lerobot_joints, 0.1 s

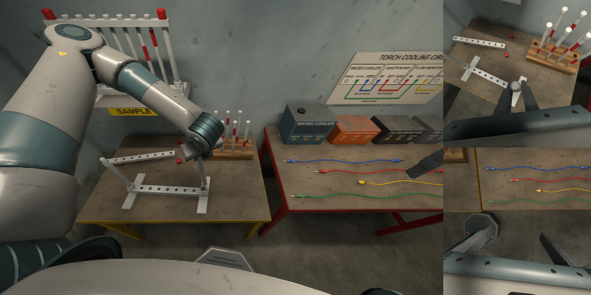R joints 6 101 4 117 105 -94 27, 410 -537 481, 0 0 -100, 0 -100 0, 128. L joints 104 25 -113 138 -108 92 -28, 475 155 347, 35 27 -90, 62 -79 1, 24. Torso joints 825. Base. Camera 131 10 827, 64 10 -76, 15 -99 0
{"right_j1.pos": 6.1, "right_j2.pos": 101.4, "right_j3.pos": 3.9, "right_j4.pos": 116.5, "right_j5.pos": 104.7, "right_j6.pos": -93.8, "right_j7.pos": 26.8, "right_grip.pos": 100, "left_j1.pos": 103.8, "left_j2.pos": 24.8, "left_j3.pos": -113.5, "left_j4.pos": 137.5, "left_j5.pos": -107.9, "left_j6.pos": 91.6, "left_j7.pos": -28.4, "left_grip.pos": 19, "t1.pos": 825.5, "forward.pos": 0.0, "left.pos": 0.0, "turn_left.pos": 0.0}

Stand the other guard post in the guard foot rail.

{"right_j1.pos": 6.1, "right_j2.pos": 101.4, "right_j3.pos": 3.9, "right_j4.pos": 116.5, "right_j5.pos": 104.6, "right_j6.pos": -93.7, "right_j7.pos": 26.8, "right_grip.pos": 100, "left_j1.pos": 101.7, "left_j2.pos": 25.0, "left_j3.pos": -115.1, "left_j4.pos": 138.8, "left_j5.pos": -109.8, "left_j6.pos": 92.3, "left_j7.pos": -25.4, "left_grip.pos": 0, "t1.pos": 825.6, "forward.pos": -0.1, "left.pos": 0.1, "turn_left.pos": 0.0}
